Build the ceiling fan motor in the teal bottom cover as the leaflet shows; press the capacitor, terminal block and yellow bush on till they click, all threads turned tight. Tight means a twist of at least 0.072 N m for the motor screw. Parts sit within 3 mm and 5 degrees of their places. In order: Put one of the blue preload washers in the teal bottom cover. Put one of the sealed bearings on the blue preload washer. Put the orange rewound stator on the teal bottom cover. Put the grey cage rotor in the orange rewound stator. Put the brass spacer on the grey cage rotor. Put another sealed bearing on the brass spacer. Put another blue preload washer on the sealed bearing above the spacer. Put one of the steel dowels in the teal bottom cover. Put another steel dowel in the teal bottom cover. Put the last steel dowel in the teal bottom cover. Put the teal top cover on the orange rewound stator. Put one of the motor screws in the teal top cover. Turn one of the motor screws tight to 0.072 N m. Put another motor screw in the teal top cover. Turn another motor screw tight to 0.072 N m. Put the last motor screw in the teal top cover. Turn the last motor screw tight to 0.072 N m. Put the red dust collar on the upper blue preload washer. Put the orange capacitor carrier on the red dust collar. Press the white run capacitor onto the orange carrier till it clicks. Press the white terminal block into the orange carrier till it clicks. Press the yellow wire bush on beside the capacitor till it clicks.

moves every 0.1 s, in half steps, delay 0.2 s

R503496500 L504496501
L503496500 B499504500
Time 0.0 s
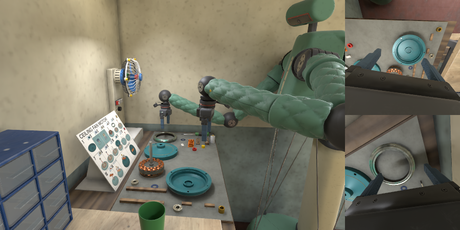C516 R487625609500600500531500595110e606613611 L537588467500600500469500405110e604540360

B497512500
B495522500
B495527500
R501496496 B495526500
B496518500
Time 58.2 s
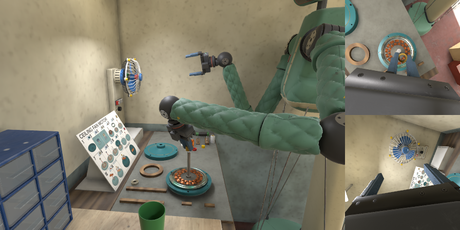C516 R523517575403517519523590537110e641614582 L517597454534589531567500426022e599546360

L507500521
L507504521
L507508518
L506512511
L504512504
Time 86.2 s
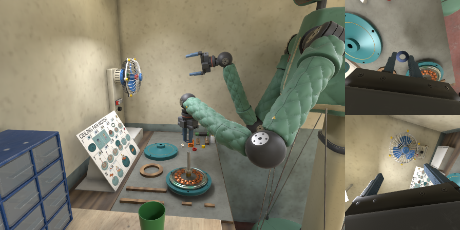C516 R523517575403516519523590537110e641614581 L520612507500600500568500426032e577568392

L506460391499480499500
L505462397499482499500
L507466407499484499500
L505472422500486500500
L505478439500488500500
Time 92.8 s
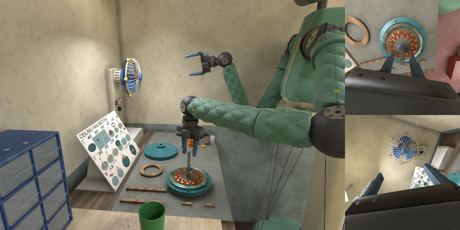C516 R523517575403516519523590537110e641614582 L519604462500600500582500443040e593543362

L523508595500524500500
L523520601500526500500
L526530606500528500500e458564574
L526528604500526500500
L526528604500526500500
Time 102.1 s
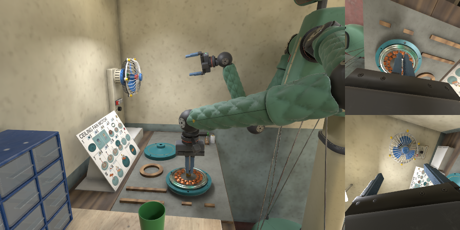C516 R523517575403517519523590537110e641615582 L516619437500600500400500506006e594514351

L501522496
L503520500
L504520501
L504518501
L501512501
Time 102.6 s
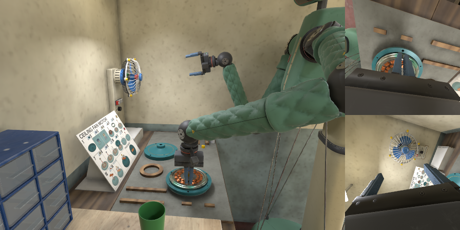C516 R523517575403517519523590537110e640614582 L516626434501600500400501509006e594516352

L501506501
L501500501
hold
hold
hold
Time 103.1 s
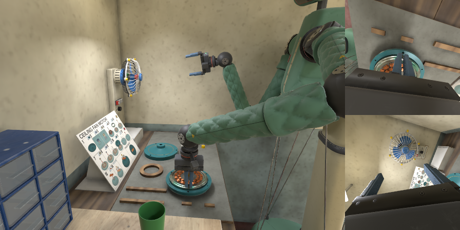C516 R523517575403516519523590537110e640614582 L516630434501600500400501509006e593518352

hold
L504494501
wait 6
L500498500500502503500
hold
L501502499499500501500
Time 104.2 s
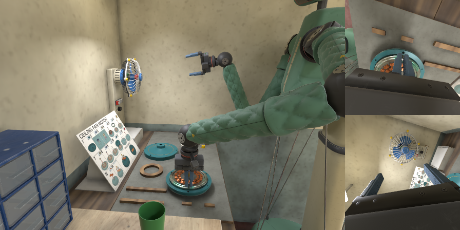C516 R523517575403517519523590537110e640614582 L516630434500600500400500509006e593517352

L501504499499500501500
L501510499
L501512499500500503500
L501516499
L501518501
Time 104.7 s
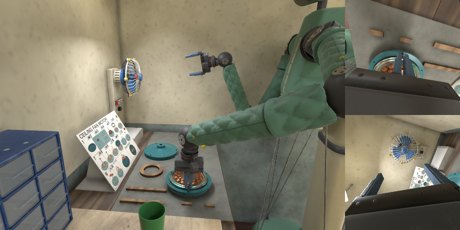C516 R523517575403517519523590537110e640614582 L515632434499600500400499510006e593518352

L503520503
L504522501
L503524500
L503522500
L503520500
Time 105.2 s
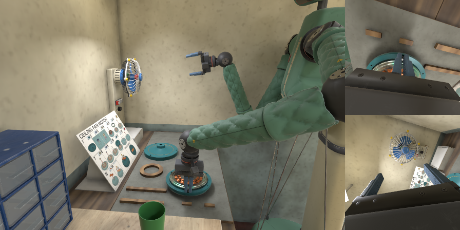C516 R523517575403516519523590537110e641614582 L515635434498600500400498509007e593520353

L503514500
L503506500
L503500500
L503496500
L503492500
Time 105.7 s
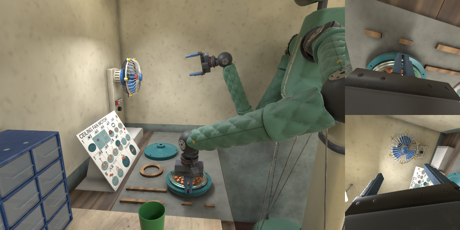C516 R523517575403517519523590537110e640614582 L515636434498600500400498510007e593521353

hold
hold
hold
hold
hold
L503492500499500501510
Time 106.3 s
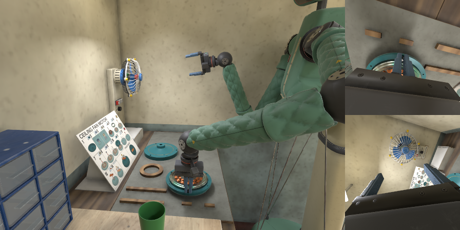C516 R523517575403517519523590537110e640614582 L515636434498600500400498509007e593520353

hold
hold
hold
hold
hold
hold
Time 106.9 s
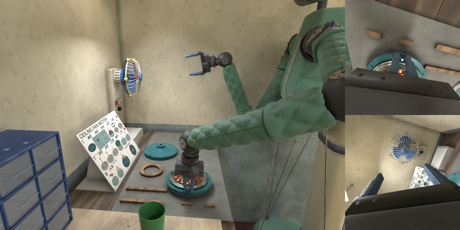C516 R523517575403516519523590537110e641614582 L515635433498600500400498509017e593520353

L501490501500500500504
L501480501
L503470500
L504466501
L504466501
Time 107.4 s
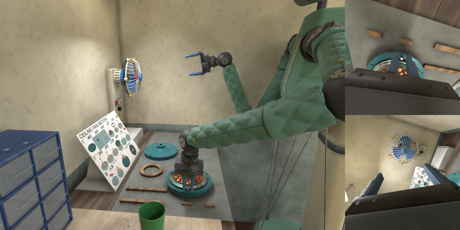C516 R523517575403516519523590537110e640614582 L515632433498600500400498509021e594519352

L503466503
L503462509499498499500
L504460518500494500500
L507454530500490500500
L509444538500488500500
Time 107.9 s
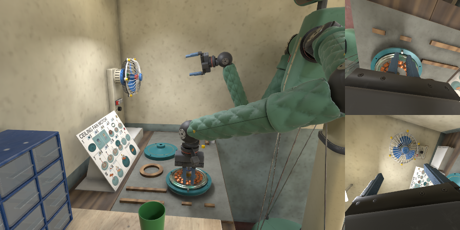C516 R523517575403516519523590537110e641614582 L515625435498600499400498509021e594516351

L512428552499486499500
L513416562497482500500
L515416572497478500500
L517426578499476499500
L516440588500474500500e457530533
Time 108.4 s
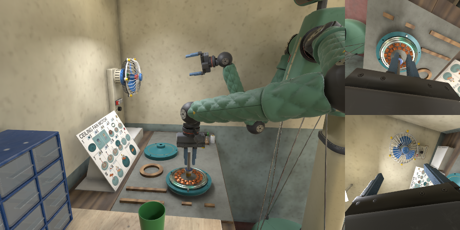C516 R523517575403516519523590537110e641614582 L518609446498600498400498496021e592515352

L517460592499472499500e449538542
L519484599499470499500
L523502606499468499500
L521518611499466499500
L521526611499466499500
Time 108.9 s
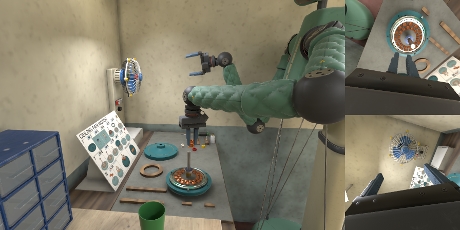C516 R523517575403517519523590537110e641614582 L522599472500600497405499468021e579526364

L524532613499466499500
L523530612499466499500
L523530612499466499500e451570590
L521532611499466499500
L523532612499466499500
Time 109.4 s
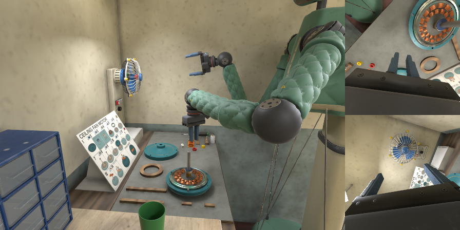C516 R523517575403517519523590537110e641614581 L527607500503600495419499441021e567545384

L524532611499466499500
L523532612500466500500
L523532609500466500500
L523532609499466499500
L521532611499466499500e485556604
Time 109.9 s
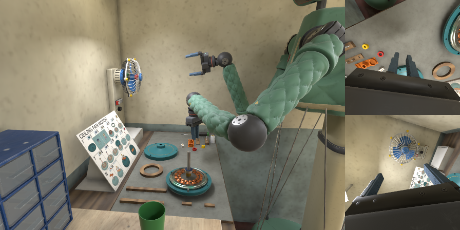C516 R523517575403517519523590537110e641614581 L532615526505600496438500421021e560559404

L521532611500468500500e489550603
L521532611500468500500
L523532609500466497500
L524530611500466497500
L520528603500468500500
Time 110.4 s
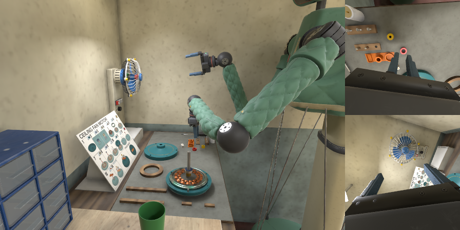C516 R523517575403517519523590537110e640614581 L538625557509600497468500405021e558577436

L520528598500470500500
L517524581500476500500e509524578
L513516565501480499500
L508508543501488501500
L507506527501492501500
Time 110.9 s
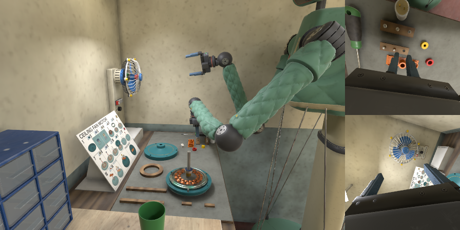C516 R523517575403517519523590537110e640614581 L542632578510599498489499401021e561585455

L504500513
hold
hold
L503498500
hold
hold
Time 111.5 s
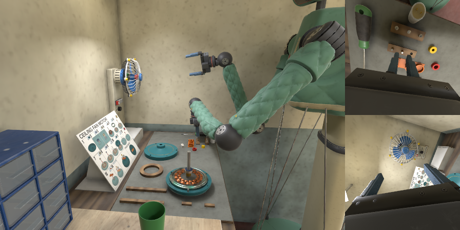C516 R523517575403517519523590537110e641614581 L543633583510599500495500400021e562586460

L501498501
hold
hold
L503498500
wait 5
L501502501
L501506501
L501514501
L501522501
L501526501
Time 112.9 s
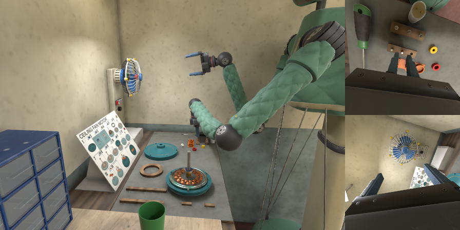C516 R523517575403517519523590537110e640614581 L543635583510599500495500400021e563587460

L501526501
L501518501
L503512503
hold
hold
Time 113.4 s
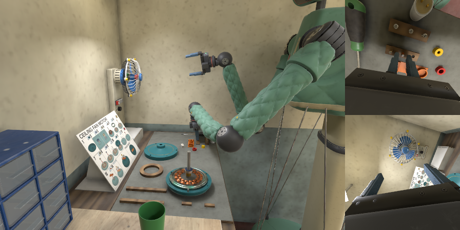C516 R523517575403517519523590537110e640614581 L542641583510599499495500400021e564588461

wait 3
L503498500500500500480
hold
hold
L501496501
hold
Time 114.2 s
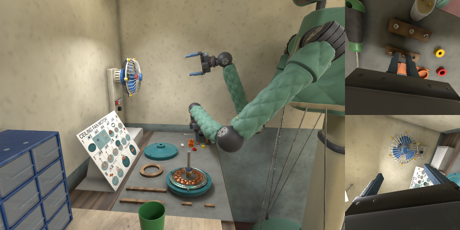C516 R523517575403517519523590537110e640614581 L543641583510599500495500400014e564588461

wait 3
L503492500
L503484500
L501478501
L500474500
L499472493
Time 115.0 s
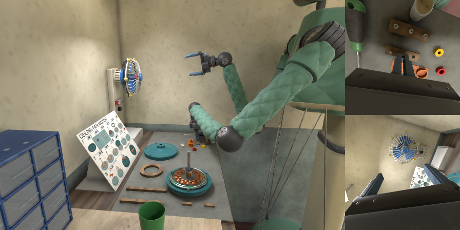C516 R523517575403517519523590537110e640614581 L543640583510599500495500400006e564588461

L495472480500502500500
L488478464500506500500e485482473
L481482449500508500500
L473486429500510500500
L467486412500512500500
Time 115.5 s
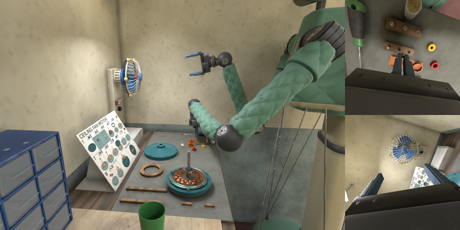C516 R523517575403516519523590537110e640614581 L540634578510599499492500400006e561585454

L462488398500516500500
L460488393499516499500
L460490396499516499500e492462418
L459490395499516501500e494458416
L459490395499516501500
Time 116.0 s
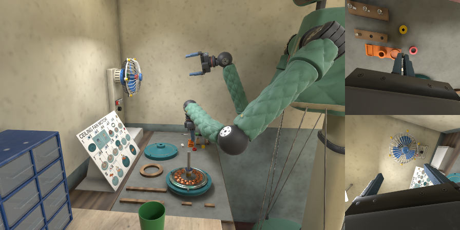C516 R523517575403516519523590537110e640614581 L530631554510599498480500402006e560577432

L459488392500516500500
L459490395500516500500
L459490392500516500500
L459490392500516500500
L459488395499514501500e509454435
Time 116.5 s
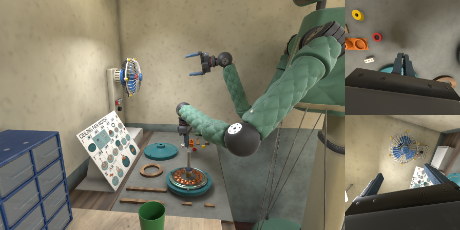C516 R523517575403516519523590537110e640614581 L519630526510599497466500406006e562567409

L459490395497514500500
L459490395497516500500
L460490396500516500500
L459490395500516500500
L463496402500514500500
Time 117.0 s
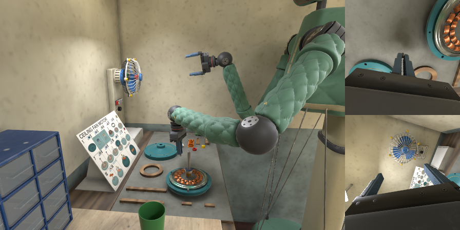C516 R523517575403516519523590537110e641614581 L509628501509599495454500411006e565557395

L470502418500512500500
L475504435499510501500
L482506453499508501500
L490506473
L496506484
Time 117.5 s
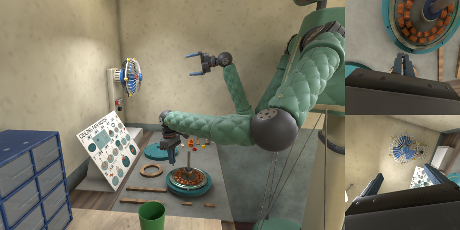C516 R523517575403516519523590537110e641614581 L498628477509599494443500418006e570548382

hold
hold
hold
hold
hold
L503496503
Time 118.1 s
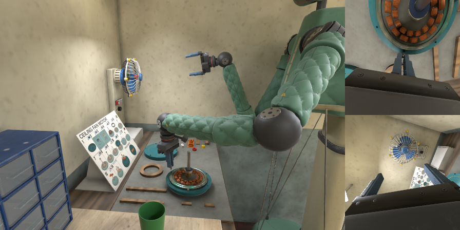C516 R523517575403517519523590537110e641614581 L497630474508599494443500418006e571548382

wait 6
L504496499
L503498497503500500500e494496503
L504500496e497498503
L504504496
L503510497
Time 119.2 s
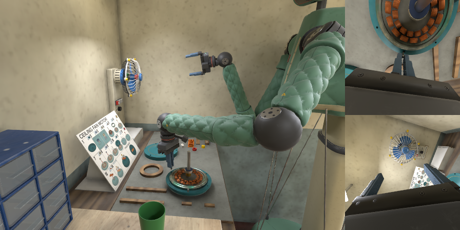C516 R523517575403517519523590537110e641614581 L497630473509599495443501418006e571547381

L503512497501500499500
L503516500
L503518500
L503520500
L503522500
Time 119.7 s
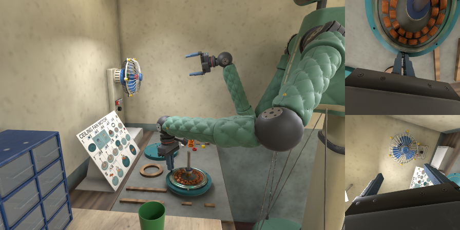C516 R523517575403517519523590537110e641614581 L498633472509599496443502418006e572548381

L504522501
L504522501
L503520500
L503516500
L503508500
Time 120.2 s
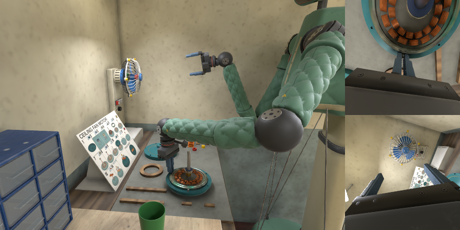C516 R523517575403516519523590537110e641614581 L497636472509599495443501418007e572550382

L504502501
L504498501
L504494501
hold
hold
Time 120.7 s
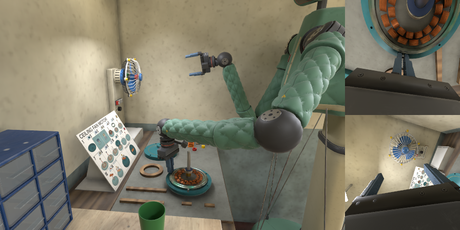C516 R523517575403517519523590537110e641614581 L497636472510599495443502418006e572550382

hold
hold
hold
L504494501500500500510
hold
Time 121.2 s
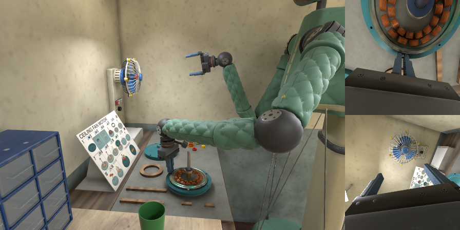C516 R523517575403517519523590537110e641614581 L497636472509600496443502418006e572549381

hold
hold
hold
hold
L501490501500500500504
L501482501
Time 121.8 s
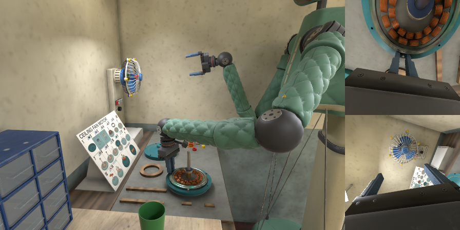C516 R523517575403517519523590537110e641614581 L498635472509599496443502418016e572549381

L504476504500502500500
L507474510500504500500
L512474524499510501500
L517476540499514501500
L526484561500522500500
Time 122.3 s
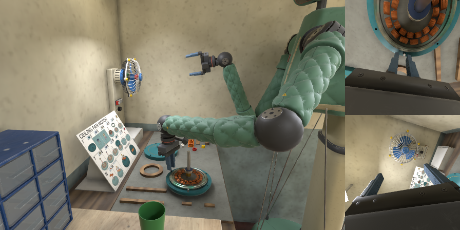C516 R523517575403516519523590537110e641614581 L498631474509599496441502419020e572548381

L532490575500528500500
L537496592500534500500e467524552
L543500604500536500500e463528562
L545502609500538500500e462532570
L544502608499540501500
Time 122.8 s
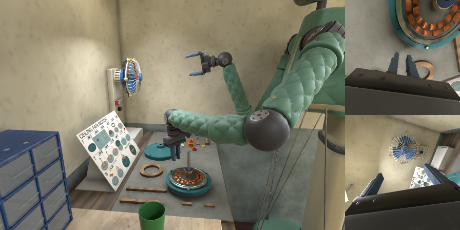C516 R523517575403517519523590537110e641614581 L505629492507600494424501435020e567551388

L543500607500540500500
L545502607500540500500
L545500609500540500500
L544502608499538501500
L543500609500538500500e466520589
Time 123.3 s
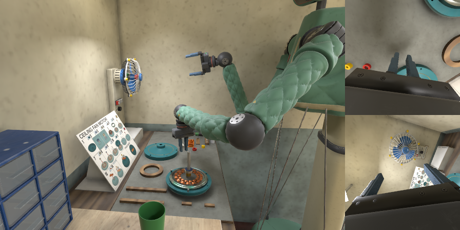C516 R523517575403516519523590537110e641614581 L518630522504599491405501469020e558560410

L544502608500540500500e468516590
L545502609501540501500e471516593
L545502609501540501500
L543500609500540500500
L544502608500538500500
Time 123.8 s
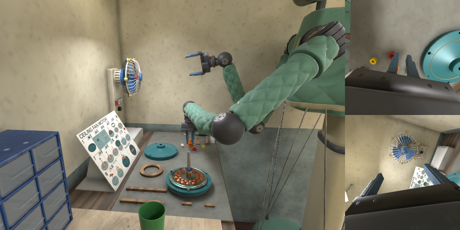C516 R523517575403517519523590537110e641614581 L527631547501600490400501500020e552564427

L544500608501538501500
L544502608501538501500
L543502604500538500500
L539500594500534500500
L533498580501530501500
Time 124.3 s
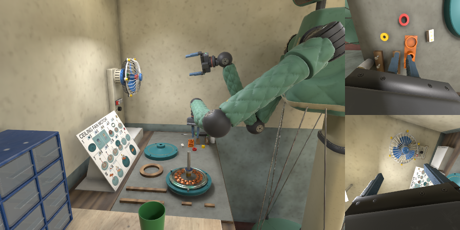C516 R523517575403517519523590537110e640614581 L539633577497599490407501538020e547568457

L528500563501522501500e495494564
L519500543500516500500
L512498527500510500500
hold
hold
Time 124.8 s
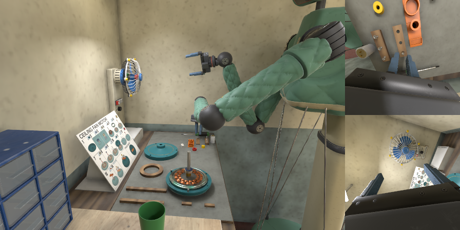C516 R523517575403516519523590537110e641614581 L545633592495599491416500554020e546567471

hold
hold
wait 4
L500498500
hold
L503498500
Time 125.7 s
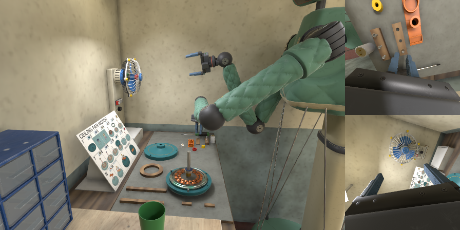C516 R523517575403517519523590537110e641614581 L545633592495600492416500555020e546567472

hold
hold
L501502501
L501506501
L503514500
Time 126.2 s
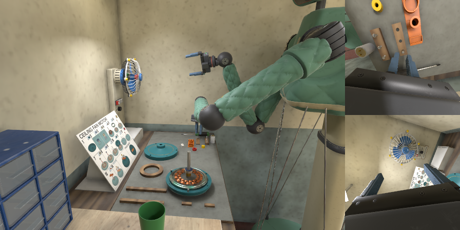C516 R523517575403517519523590537110e641614581 L545633592495600492416500555020e546567471

L503522500
L501526501
L501524501
L501518501
L503512500
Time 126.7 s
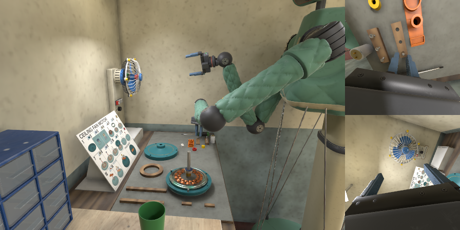C516 R523517575403517519523590537110e641614581 L545638592495599491416500555020e547569472

hold
L503500500
hold
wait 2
L501498501500500500480
hold
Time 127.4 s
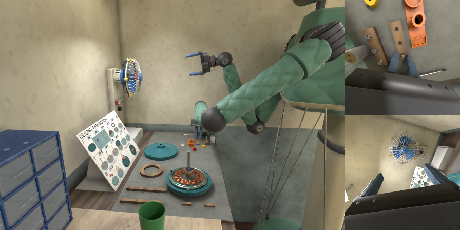C516 R523517575403517519523590537110e641614581 L545641592495599492416500555020e548570472

L503496500
hold
hold
hold
L501492501
L501484501
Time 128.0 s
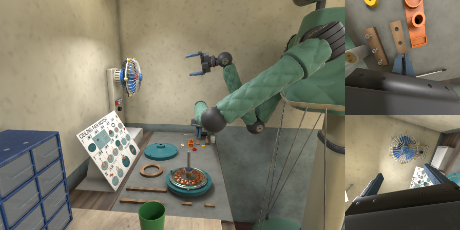C516 R523517575403517519523590537110e641614581 L545641592495600492416500555006e548570472

L503478500
L504476499
L501474493
L500474483500502500500
L500478466500504500500
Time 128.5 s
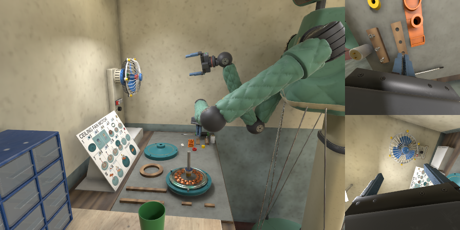C516 R523517575403516519523590537110e641614581 L545637591495600492416500555006e547568471

L502484451500508500500
L499488428500510500500
L500490411500512500500
L500492400500512500500
L500490394499514501500e498472401
